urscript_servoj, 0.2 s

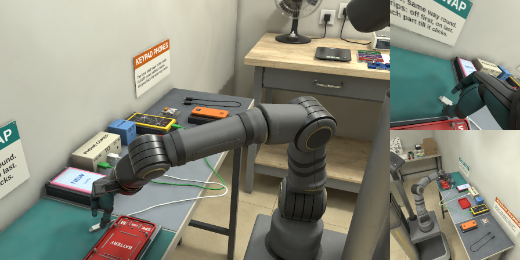R joints -99 16 -60 91 -21 57 91, 446 287 882, 17 26 -95, 83 -56 0, 18, tips 13 18 104, 13 60 106, 5 37 62. Torso joints 303. Base. Camera 68 742 1377, 31 -83 -46, -94 -35 0
servoj([-1.7213, 0.2787, -1.0518, 1.5858, -0.3743, 1.0023, 1.5828])
rq_move(198)
set_thumb([0.013, 0.018, 0.104])
set_index([0.013, 0.060, 0.106])
set_middle([0.005, 0.037, 0.062])
set_torso([0.303])
set_base([0.000, 0.000, 0.0000])

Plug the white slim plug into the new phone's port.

servoj([-1.7198, 0.2802, -1.0513, 1.6356, -0.3831, 0.9499, 1.5959])
rq_move(217)
set_thumb([0.013, 0.022, 0.104])
set_index([0.013, 0.054, 0.106])
